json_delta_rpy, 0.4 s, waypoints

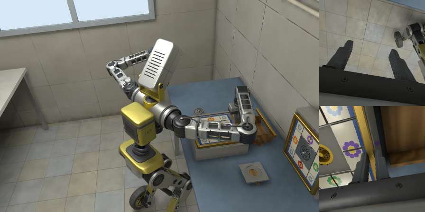R 434 -270 130, 0 0 -100, 85 -53 0, 13. L 353 397 162, 0 0 -100, -52 -85 0, 70. Base. Camera -584 -933 1161, 46 65 -61, 78 -62 -8

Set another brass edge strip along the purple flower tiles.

{"right": {"position": {"x": -1.2, "y": 0.9, "z": -9.8}, "rotation": {"roll": 0.0, "pitch": -0.1, "yaw": 0.0}, "grip": 0.00}, "left": {"position": {"x": -0.1, "y": 0.1, "z": 0.0}}}
